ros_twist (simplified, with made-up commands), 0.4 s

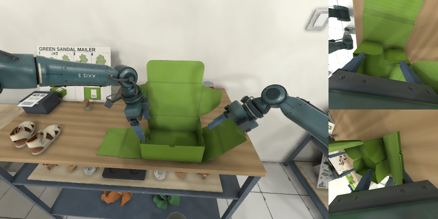R 522 -164 92, 1 66 -76, 0 -76 -66, 63. L 525 112 95, 0 -21 -98, 100 -1 0, 99. Base. Head 4 38. Camera 114 6 496, 79 6 -61, 7 -100 0

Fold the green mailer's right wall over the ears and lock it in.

right_twist: {linear: {x: 0.001, y: 0.116, z: 0.050}, angular: {x: -0.62, y: -0.01, z: 0.01}}
right_gripper: {position: 0.062}
left_twist: {linear: {x: 0.000, y: 0.000, z: 0.000}, angular: {x: 0.00, y: 0.00, z: 0.00}}
left_gripper: {position: 0.098}
cmd_vel: {linear: {x: 0.000, y: 0.000}, angular: {z: 0.000}}
head: {pan: 0.00, tilt: 0.00}
